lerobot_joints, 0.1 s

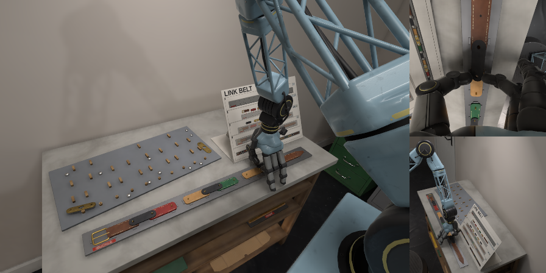R joints 6 51 -36 124 65 29 98, 464 -318 31, -3 -1 -100, -98 21 3, 18, tips 0 -23 158, 30 94 177, 0 18 160, -30 103 174. Torso joints 550. Camera 161 298 633, 57 -57 -59, -67 -74 6
{"j1.pos": 6.5, "j2.pos": 50.5, "j3.pos": -36.4, "j4.pos": 123.8, "j5.pos": 64.7, "j6.pos": 29.0, "j7.pos": 98.2, "grip.pos": 12, "thumb_x.pos": 0.0, "thumb_y.pos": -22.8, "thumb_z.pos": 157.6, "index_x.pos": 30.3, "index_y.pos": 93.9, "index_z.pos": 176.7, "middle_x.pos": 0.0, "middle_y.pos": 18.2, "middle_z.pos": 160.1, "ring_x.pos": -30.3, "ring_y.pos": 102.8, "ring_z.pos": 173.5, "t1.pos": 550.4}

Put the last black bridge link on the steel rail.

{"j1.pos": 7.4, "j2.pos": 50.5, "j3.pos": -35.6, "j4.pos": 123.8, "j5.pos": 65.7, "j6.pos": 28.5, "j7.pos": 97.0, "grip.pos": 2, "thumb_x.pos": 0.0, "thumb_y.pos": -17.6, "thumb_z.pos": 154.8, "index_x.pos": 30.3, "index_y.pos": 94.1, "index_z.pos": 176.5, "middle_x.pos": 0.0, "middle_y.pos": 12.3, "middle_z.pos": 157.9, "ring_x.pos": -30.3, "ring_y.pos": 107.7, "ring_z.pos": 170.2, "t1.pos": 550.4}
